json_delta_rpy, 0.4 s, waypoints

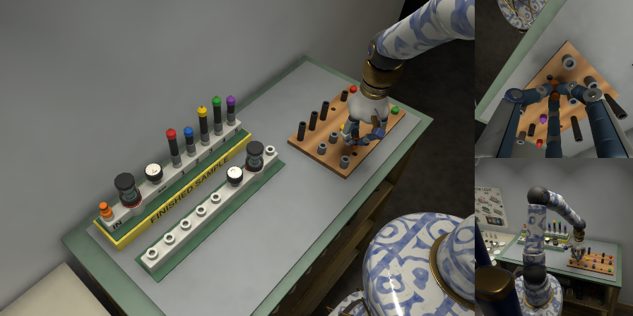R 408 -103 79, 1 0 -100, 95 31 1, 9, tips 0 -11 146, 11 7 145, -12 7 145. Base. Camera 123 523 770, 48 -42 -77, -66 -75 -1

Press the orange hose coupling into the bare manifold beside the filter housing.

{"arm": {"position": {"x": 56.4, "y": 70.5, "z": 28.2}, "rotation": {"roll": -0.2, "pitch": 0.3, "yaw": 27.0}, "grip": 0.00, "thumb": {"thumb_x": 0.0, "thumb_y": 15.3, "thumb_z": -8.8}, "index": {"index_x": -18.2, "index_y": -10.4, "index_z": -12.1}, "middle": {"middle_x": 17.8, "middle_y": -11.0, "middle_z": -11.0}}}
